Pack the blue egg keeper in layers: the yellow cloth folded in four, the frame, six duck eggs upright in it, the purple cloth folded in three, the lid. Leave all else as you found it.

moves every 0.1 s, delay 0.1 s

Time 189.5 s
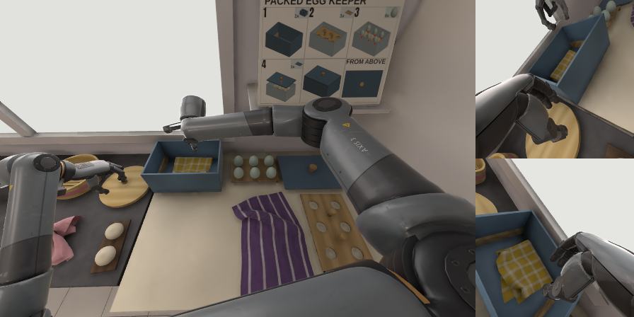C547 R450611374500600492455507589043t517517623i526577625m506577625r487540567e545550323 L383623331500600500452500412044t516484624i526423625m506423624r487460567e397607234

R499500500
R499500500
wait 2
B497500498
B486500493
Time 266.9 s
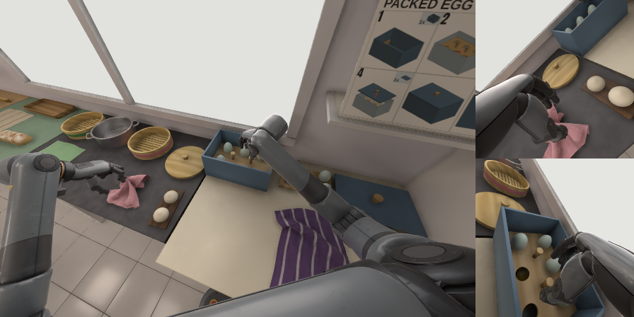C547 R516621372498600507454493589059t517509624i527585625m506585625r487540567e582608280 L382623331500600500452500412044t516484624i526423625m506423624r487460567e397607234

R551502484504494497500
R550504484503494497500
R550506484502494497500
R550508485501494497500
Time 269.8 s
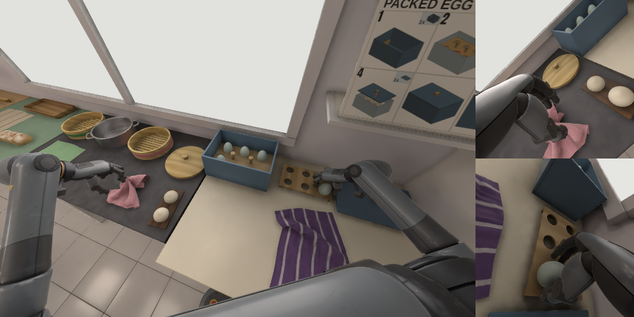C547 R598654347516599503426510567059t517509624i527585625m506585625r487540567e611592243 L382623331500600500452500412044t516484624i526423625m506423624r487460567e397607234

R500500500
hold
Rt500503500i500498500m500497500
Rt500505500i500496500m500495500
Rt500505500m500495500
Rt500505500i500496500m500495500
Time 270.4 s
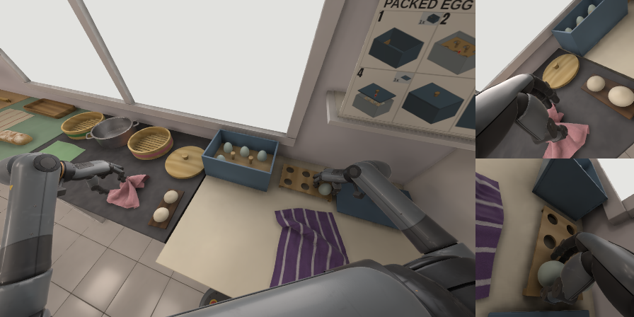C547 R598654347516599503426510567052t517513624i527581625m506581625r487540567e611592243 L382623331500600500452500412044t516484624i526423625m506423624r487460567e397607234

Rt500504500i500495500m500495500
Rt500499500i500495500m500495500
Ri499494500m500494500
Ri499494500m500495500
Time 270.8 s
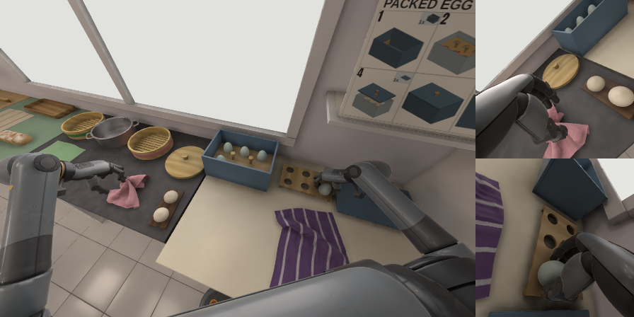C547 R598654347516599503426510567046t517513624i526576625m506575625r487540567e611592243 L382623331500600500452500412044t516484624i526423625m506423624r487460567e397607234

Rt500501500i500498500m500499500
Rt500507500i500498499m500498499r500500499
Rt501513499i500496499m500496498r500500497
Rt501515498i500494499m500494498
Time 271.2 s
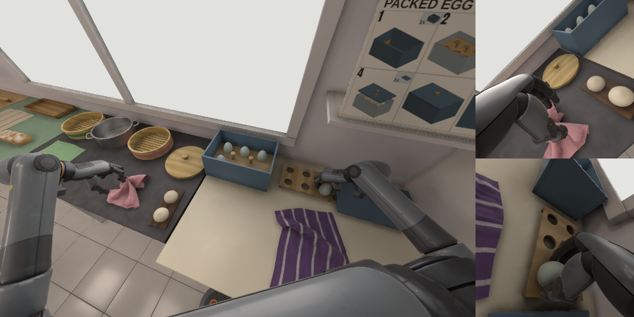C547 R598654347516599503426510567044t517513624i526574625m506573625r487540566e611592243 L382623331500600500452500412044t516484624i526423625m506423624r487460567e397607234

R500498500r500500497
R499488500t501514498i499492498m500493498r500500497
R498476499m500492498r500500497
R493463498499500500500r500500497
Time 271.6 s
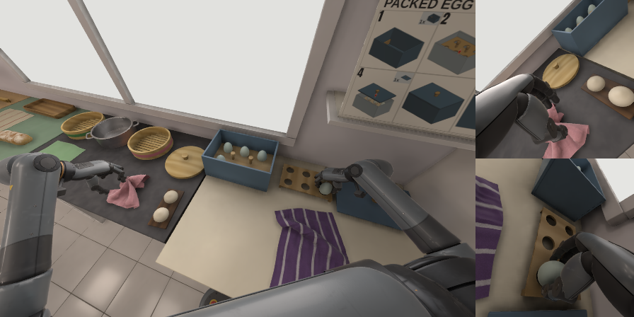C547 R598649346516599503426510567042t517515623i526574624m506573624r487540562e612591242 L382623331500600500452500412044t516484624i526423625m506423624r487460567e396607234

R485457495497500500500i499492499r500500497
R473459492495499500500
R464467490494498501500m500493498r500501498
R457476489493498501500
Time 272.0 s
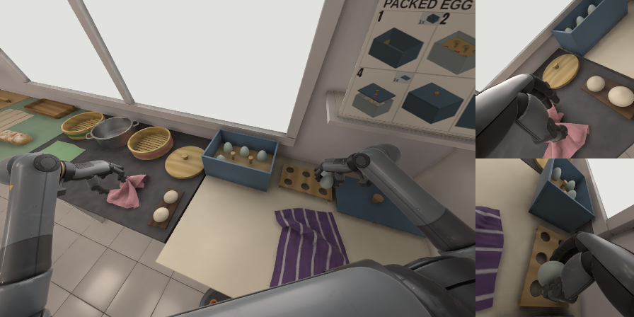C547 R587632343515599498425513565042t517515623i526574625m506573624r487541559e615586243 L382623331500600500452500412044t516484624i526423625m506423624r487460567e397607234

R453484487492498501500
R451489489493498501500r500501499
R450489493494498501500
R449487499496498501500
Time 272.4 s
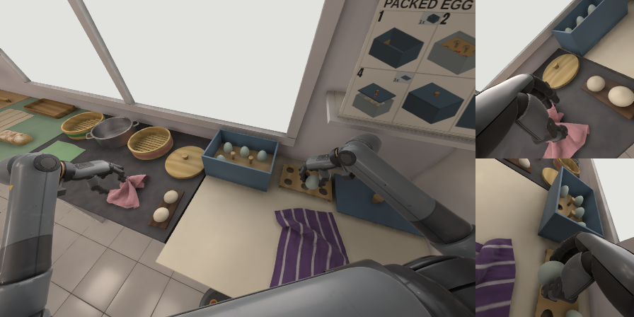C547 R566627338515598488423519561042t517515623i526574625m506573624r487542557e615585251 L382623331500600500452500412044t516484624i526423625m506423624r487460567e396607234

R450486506498497501500e491505534
R453484514500497501500
R455483521502498500500
R459482527505498500500
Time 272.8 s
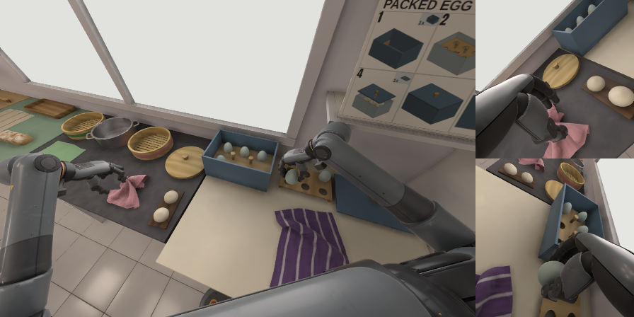C547 R548622342515598487421520558042t517515623i526574625m506573624r487542557e612587262 L382623331500600500452500412044t516484624i526423625m506423624r487460567e397608234

R462481532507498500500
R465482534508498500500
R466485534508498500500
R469495531508498500500
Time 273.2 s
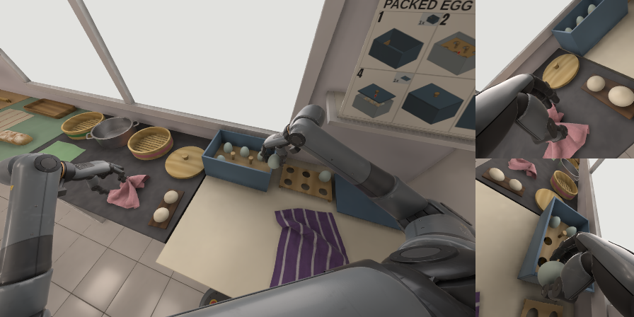C547 R530613358516599498419514558042t517515623i526574625m506573624r487542557e601587284 L382623331500600500452500412044t516484624i526423625m506423624r487460567e397608234

R474508527507498500500
R483525518
R491537510503499501500
R497536503
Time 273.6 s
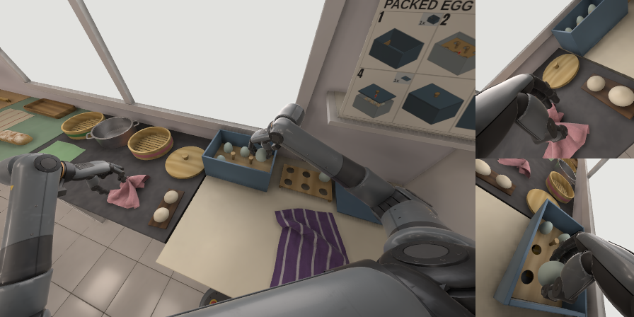C547 R522620366516599504419511557042t517515623i526574625m506573624r487542557e595590290 L382623331500600500452500412044t516484624i526423625m506423624r487460567e397608233

R501527500
R501515499
hold
hold
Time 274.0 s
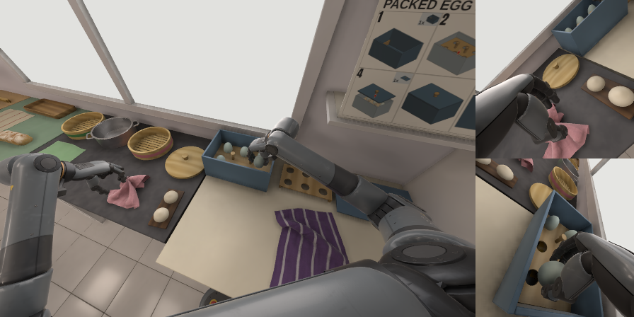C547 R522630367515599505418510557042t517515623i526574625m506573624r487542557e594594287 L382623331500600500452500412044t516484624i526423625m506423624r487460567e397608234

hold
R500509500
R500519501
R500526500
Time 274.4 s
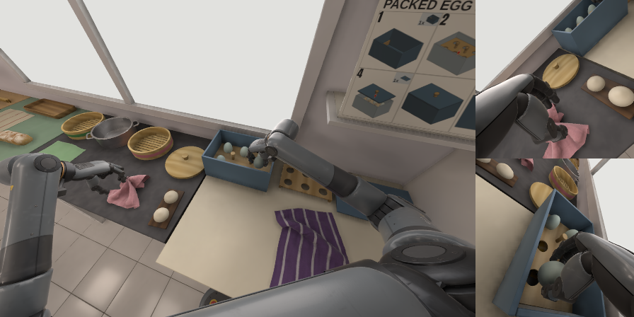C547 R522632367515599505418510557042t517515623i526574625m506573624r487542557e594594287 L382623331500600500452500412044t516484624i526423625m506423624r487460567e397607234

R499527500
R499523500
R500516500
R500512499
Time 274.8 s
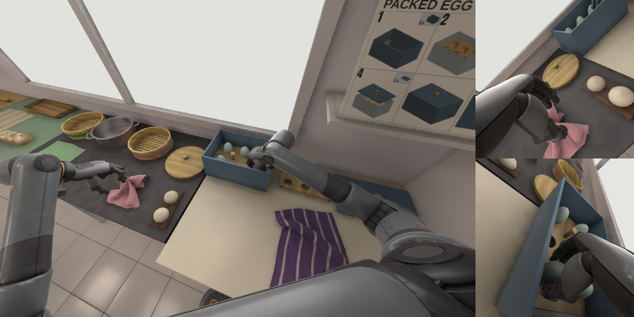C547 R522643367515599505418510557042t517515623i526574625m506573624r487542557e592598285 L382623331500600500452500412044t516484624i526423625m506423624r487460567e397608234

R500511499
hold
hold
R500500500
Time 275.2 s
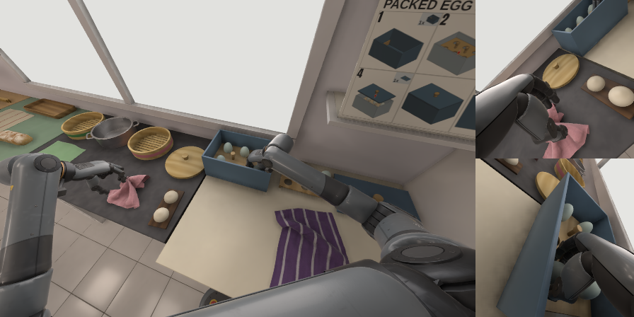C547 R522646367515599505418510557042t517515623i526574625m506573624r487542557e591598284 L382623331500600500452500412044t516484624i526423625m506423624r487460567e397607234

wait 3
R501501500
R501502500
hold
R502502499
hold
hold
R501502500
R500502500
hold
hold
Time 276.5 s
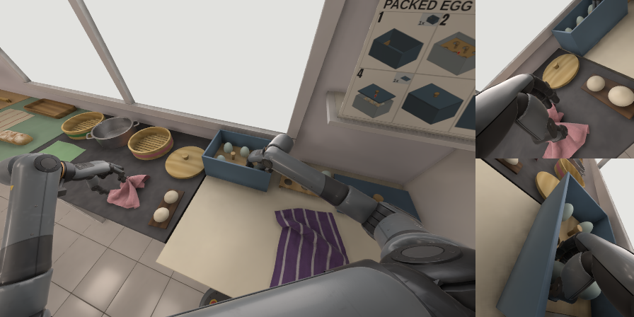C547 R522647368515599505418510557042t516515623i526574625m506573624r487542557e591599284 L382623331500600500452500412044t516484624i526423625m506423624r487460567e397608234

R500501500t501507499i500496499m500497499
R500500500t500501500i500500501m500499500
R500499500t500499500i500501500m500501500
R501498500t500499500i500502500m500502500
R501495500t500498500i500502500m500502500
R500490500t500497500i500503500m500503500
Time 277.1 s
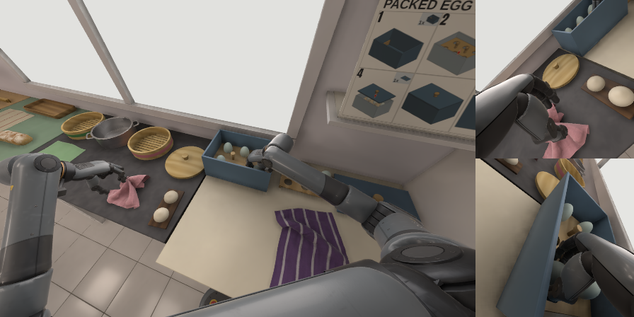C547 R522646367516599505418510557046t516513623i526576625m506575625r487542557e591598284 L382623331500600500452500412044t516484624i526423625m506423624r487460567e397608234

R499484501t500494500i501509500m500509500r500499503
R500477500t501496500i501508500r500498506
R501467500t501499500r500498506
R502458500r500499506
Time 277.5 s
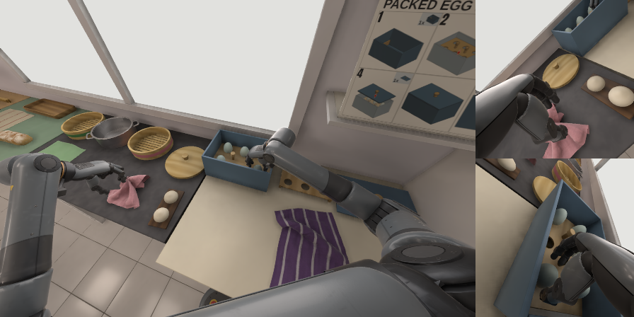C547 R522638367515599505418510557059t517508623i527584625m506583625r487540561e592597285 L382623331500600500452500412044t516484624i526423625m506423624r487460567e397608234

R508452497500501500500
R516453492
R528467486500502501500
R539485480500504501500r500500501
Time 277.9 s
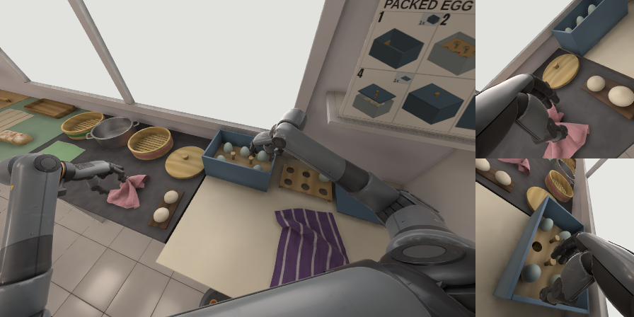C547 R528618364515599506419509558059t517509623i527585625m506584625r487540566e600589285 L382623331500600500452500412044t516484624i526423625m506423624r487460567e397607234

R546503477501505501500e529497458
R548516476501504501500
R549523479500504501500
R549524484500504501500
